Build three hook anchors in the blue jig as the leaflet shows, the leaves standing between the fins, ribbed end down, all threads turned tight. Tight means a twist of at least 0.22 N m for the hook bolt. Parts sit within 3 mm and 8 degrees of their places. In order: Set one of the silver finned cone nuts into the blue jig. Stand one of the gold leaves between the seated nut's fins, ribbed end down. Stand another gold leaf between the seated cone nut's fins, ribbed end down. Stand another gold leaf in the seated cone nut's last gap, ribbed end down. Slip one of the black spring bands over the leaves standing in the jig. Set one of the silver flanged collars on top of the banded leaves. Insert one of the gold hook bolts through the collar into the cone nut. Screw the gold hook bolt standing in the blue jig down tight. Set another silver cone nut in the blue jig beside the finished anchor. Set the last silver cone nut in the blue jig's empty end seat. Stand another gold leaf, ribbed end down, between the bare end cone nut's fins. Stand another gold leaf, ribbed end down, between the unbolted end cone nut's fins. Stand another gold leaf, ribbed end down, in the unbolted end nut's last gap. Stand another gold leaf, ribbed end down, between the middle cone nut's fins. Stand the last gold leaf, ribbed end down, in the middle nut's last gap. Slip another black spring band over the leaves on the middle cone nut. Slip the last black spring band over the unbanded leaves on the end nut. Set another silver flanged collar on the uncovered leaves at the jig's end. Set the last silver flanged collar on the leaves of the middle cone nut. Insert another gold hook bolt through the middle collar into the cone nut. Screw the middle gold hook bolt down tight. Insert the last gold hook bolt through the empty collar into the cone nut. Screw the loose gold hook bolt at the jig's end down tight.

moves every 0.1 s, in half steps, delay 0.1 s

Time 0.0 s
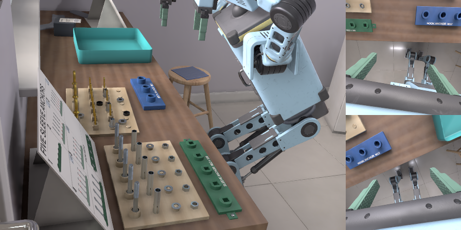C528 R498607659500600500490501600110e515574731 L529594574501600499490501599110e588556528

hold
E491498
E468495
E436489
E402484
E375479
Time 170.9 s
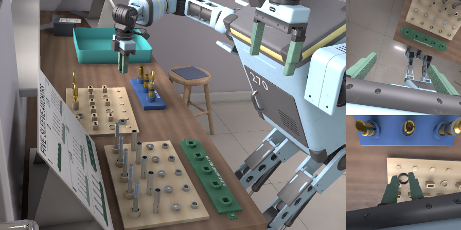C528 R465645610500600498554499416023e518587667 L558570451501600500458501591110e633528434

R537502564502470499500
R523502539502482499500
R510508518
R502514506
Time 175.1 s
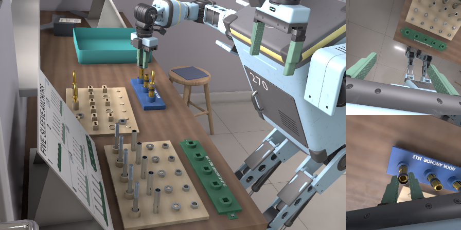C528 R481648632500600499573499432023e541597680 L558570451501600500458501591110e633528434

R500510500
R500512500
R500512500
R500512500
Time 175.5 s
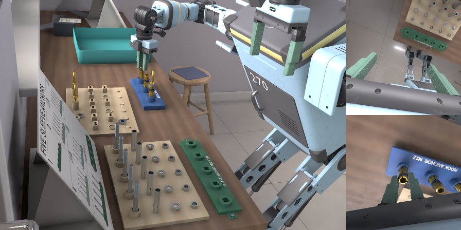C528 R481651632500600499573500432023e541597680 L558570451501600500458501591110e633528434

R500512500
R500512500
R500508500
hold
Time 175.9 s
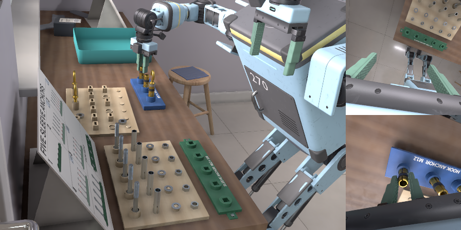C528 R481653632500600499573500432023e541597680 L558570451501600500458501591110e633528434

hold
R500500500500500500511
hold
hold
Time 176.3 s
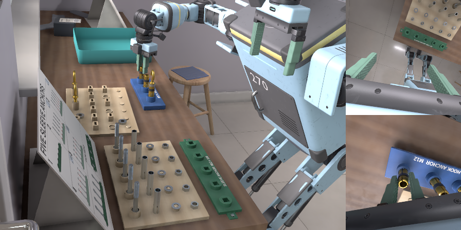C528 R481654632500600499573500432031e541597680 L558570451501600500458501591110e633528434

hold
R500498500500500500507
R500482500
R499464498
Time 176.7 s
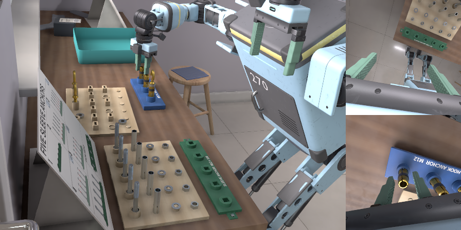C528 R481654632500600499573500432041e541597680 L558570451501600500458501591110e633528434

R499452490500498500500
R496450474500492500500
R492466444500482500500
R488488411502470499500
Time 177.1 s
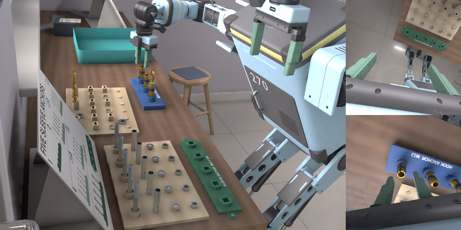C528 R480644629499600499575500434041e539596679 L558570451501600500458501591110e633528434

R486500385502462499500
R485500368500456500500e402458437
R485500362500454500500e399452421
R483500363500454500500e402454412
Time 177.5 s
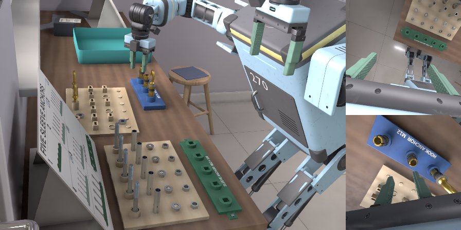C528 R478643606500600500590500456041e522589670 L558570451501600500458501591110e633528434

R483500363500454500500e409460401
R483502361498454501500
R483512363498454501500
R485528366500456500500
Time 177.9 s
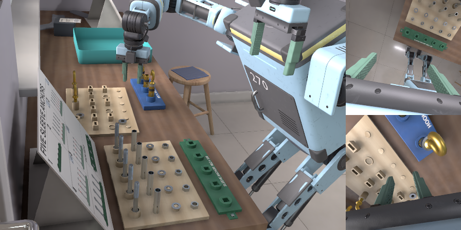C528 R474643576500600500599500489041e501580648 L558570451501600500458501591110e633528434

R484548379500460500500e449508386
R487564399498466501500e461516399
R491558433498478501500e478522431
R495540466498488501500
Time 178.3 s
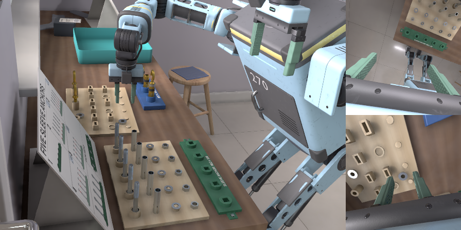C528 R472652550500600500598500519041e490581623 L558570451501600500458501591110e633528434

R496518489
R497506499
hold
hold
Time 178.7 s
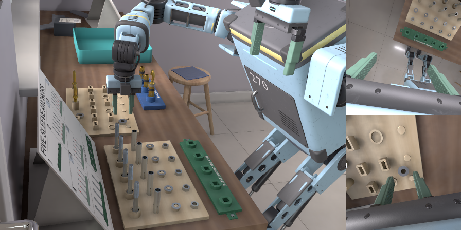C528 R471658546500600500597500524041e489584618 L558570451501600500458501591110e633528434

R499506504
R499516504
R501530504
R500538500
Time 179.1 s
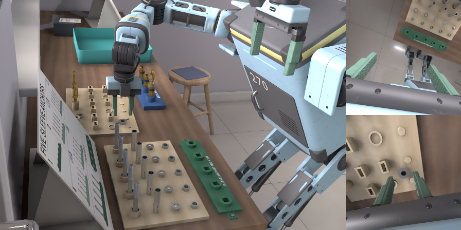C528 R471660546500600499597500524041e489584619 L558570451501600500458501591110e633528434

R500532500
R500522500
R500512500
R500506500500500500460
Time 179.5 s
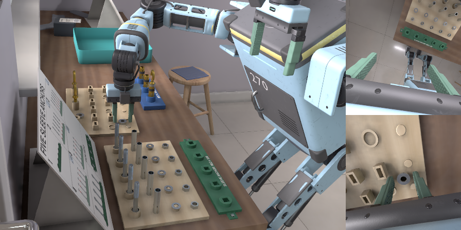C528 R471666546500600500597500524041e488588618 L558570451501600500458501591110e633528434

hold
hold
hold
R500498500
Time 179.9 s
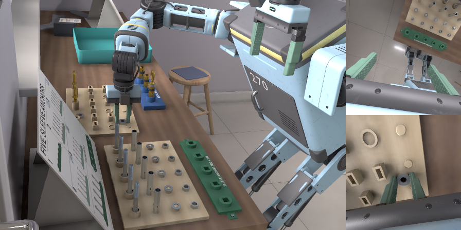C528 R471667546500600500597500524027e488588618 L558570451501600500458501591110e633528434

R500484500
R501468502
R500442515
R502424533
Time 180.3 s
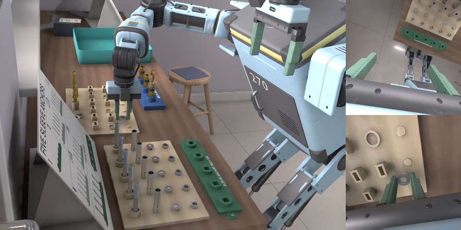C528 R471662547500600499597500524027e488587619 L558570451501600500458501591110e633528434

R506416565e526460569
R512422595502498499500e536468593
R515446619e551486612 Le500500500
R514472630502498499500e561506617
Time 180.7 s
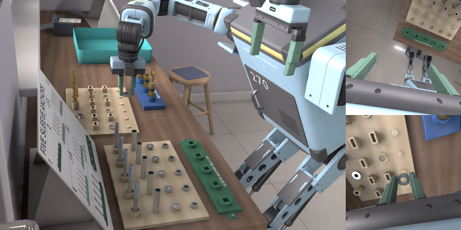C528 R473644562499600499597501525027e494580633 L558570451501600500458501591110e633528434

R516492636501498497500e573518617
R514494634
R519502637502498499500
R516498636502496499500
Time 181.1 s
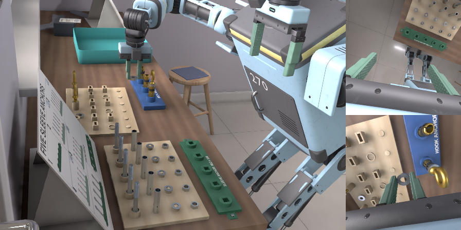C528 R476643591500600499597500526027e508583658 L558570451501600500458500591110e633529434

R514500636502496499500
R513500632
R513502618502498499500
R510502598
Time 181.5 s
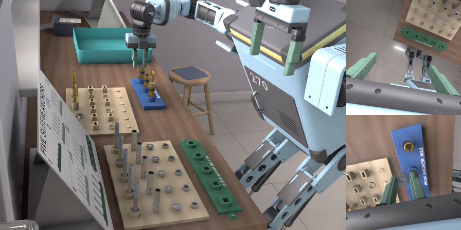C528 R479643620500600500596500528027e529592675 L558570451501600500458500591110e633528434

R506508563
R504514532
R500510513
R499504504
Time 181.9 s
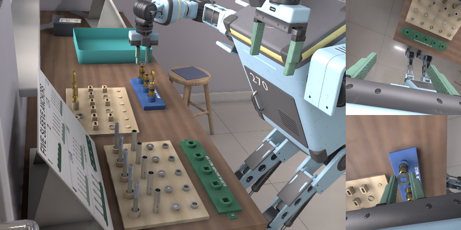C528 R480645632500600500596500529027e540596680 L558570451501600500458501591110e633528434

hold
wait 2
R499502498
R501506497
R501508497498500501500
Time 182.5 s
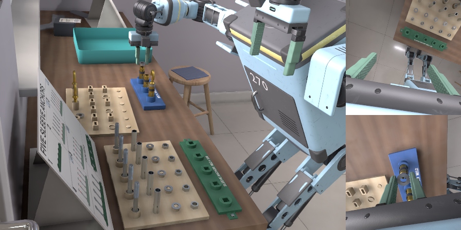C528 R480645632500600500596500529027e540596680 L558570451501600500458501591110e633528434

R502506499
R500508500
R500508500
R500508500
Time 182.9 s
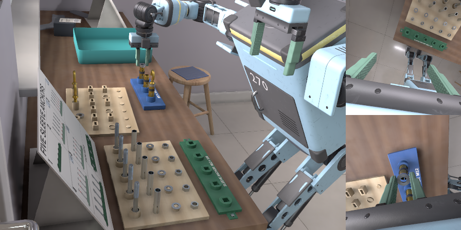C528 R480647632500600500596500529027e541596680 L558570451501600500458501591110e633528434

R500508500
R500510500
R500508500
R500504500
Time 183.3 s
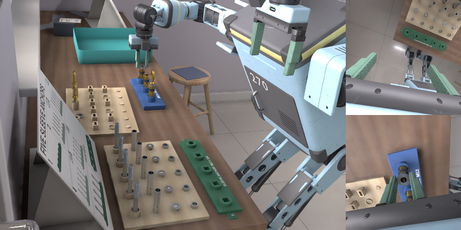C528 R480649632500600500596500529027e541596680 L558570451501600500458501591110e633528434

hold
hold
R500500500500500500510
hold
hold
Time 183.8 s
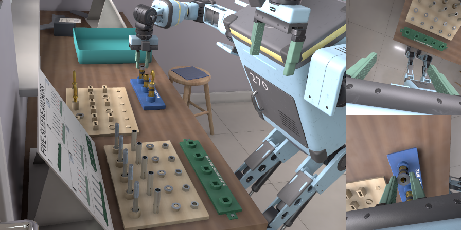C528 R480649632500600500596500529033e541596680 L558570451501600500458501591110e633528434

hold
R500494500500500500503
R500480500
R496474495500504500500
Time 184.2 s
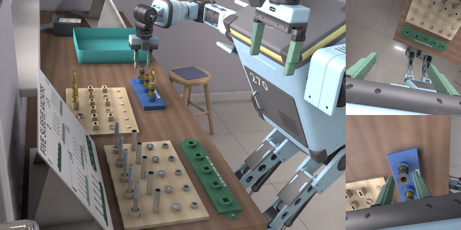C528 R480648632500600500596500529040e541596680 L558570451501600500458501591110e633528434

R492482488500512500500
R482492470500530500500
R468498447500552500500
R458500427500572500500
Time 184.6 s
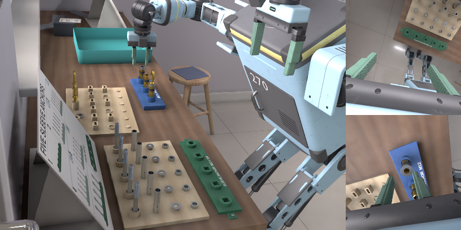C528 R478645627500600500599500513040e537595679 L558570451501600500458501591110e633528434

R450500415501586502500e417468451
R446500410501592502500e414462441 Le502498499
R445502406500596500500e416462434
R444500404501598502500e419464425
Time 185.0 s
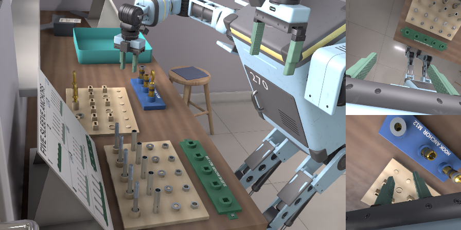C528 R467645609500600500588500452040e520588669 L558570451501600500458501591110e633528434

R444500404501598502500
R444498404499600503500
R444500404499600503500
R444500404499598503500e445484406
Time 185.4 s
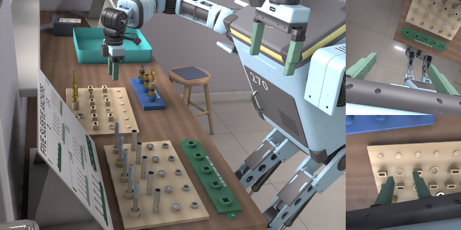C528 R455645588500600501533501405040e503582651 L558570451501600500458501591110e633528434

R444500404499598503500e448484397
R444504404501598502500
R444514404498598501500
R446530410499594503500
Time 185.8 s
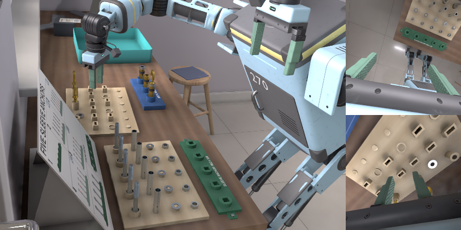C528 R443645567501600501462501408040e492579629 L558570451501600500458501591110e633528434

R454548422501580502500
R467556441501560502500
R478546465499538503500
R489528487499518503500
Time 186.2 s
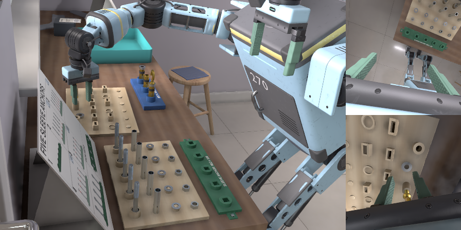C528 R435655552501600500420501440040e487585607 L558570451501600500458501591110e633528434

R497512497500506500500
hold
R500500500
hold
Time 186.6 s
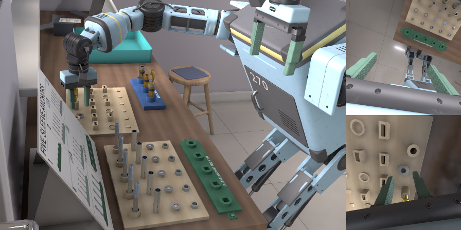C528 R434657551501600500417501444040e487587604 L558570451501600500458501591110e633528434

R500504500
R501510496499500503500
R503520495
R503534497
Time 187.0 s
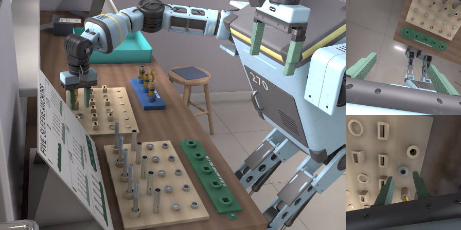C528 R434659550500600500417500444040e487588604 L558570451501600500458501591110e633528434

R502538499
R500528500
R500516500
R500510500
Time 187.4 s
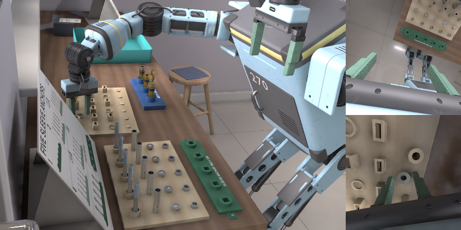C528 R434666550500600500417500444040e487591603 L558570451501600500458501591110e633528434

R498504501500500500460
hold
R500500500
hold
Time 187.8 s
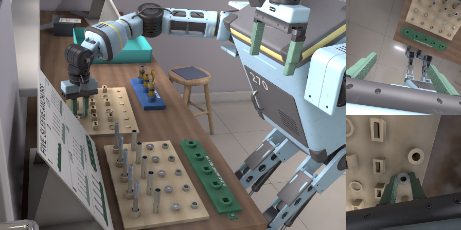C528 R434666550500600500417500444027e487592603 L558570451501600500458501591110e633528434

R500494500
R500482500
R503460503e501470510
R509436510
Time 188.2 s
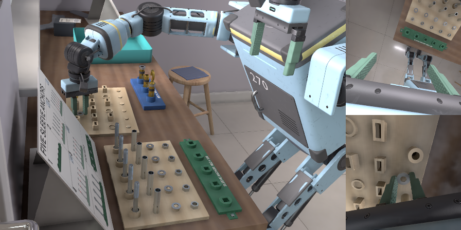C528 R434664550500600500417500444026e487591603 L558570451501600500458501591110e633528434

R523420526500498500500
R541418550500494500500
R561430571499492498500
R577452589499490498500
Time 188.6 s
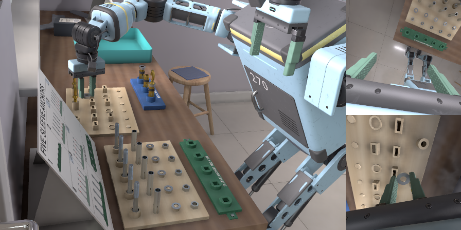C528 R440648558499600500419499442026e488581614 L558570451501600500458501591110e633528434

R584476597499490498500
R587492600501490497500
R587500600501490497500e562508615
R587500602501488497500e571516612
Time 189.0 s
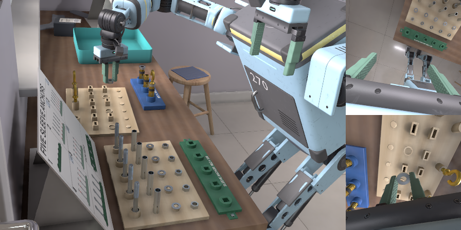C528 R458642578499600499423499436026e497578640 L558570451501600500458501591110e633528434

R587500600499488498500e580530607
R587502600499490498500e588540598
R582504593501490497500
R570502581502490499500
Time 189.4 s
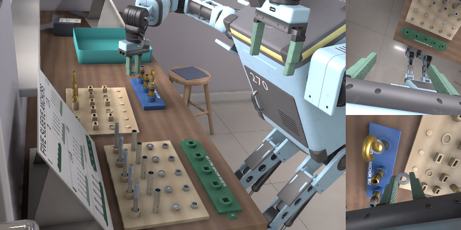C528 R476643600499600499428499430026e514583664 L558570451501600500458501591110e633528434

R553504561
R531512538501496497500
R514514519
hold
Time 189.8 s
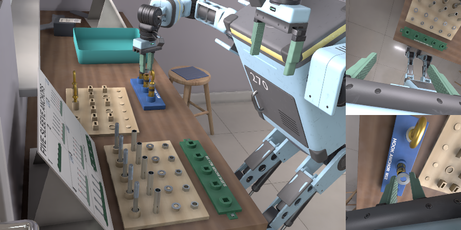C528 R486644611500600499432499427026e529592675 L558570451501600500458501591110e633528434

hold
R500500500
hold
R500502500
R503504501
R503506501
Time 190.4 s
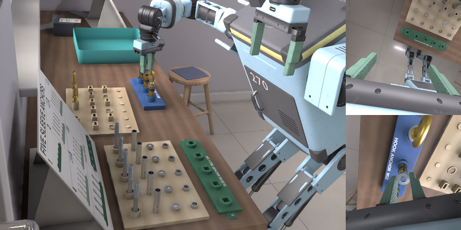C528 R486645611500600500432500427026e530592675 L558570451501600500458501591110e633528434

R502508499
R502508499
R502508499
R500508500
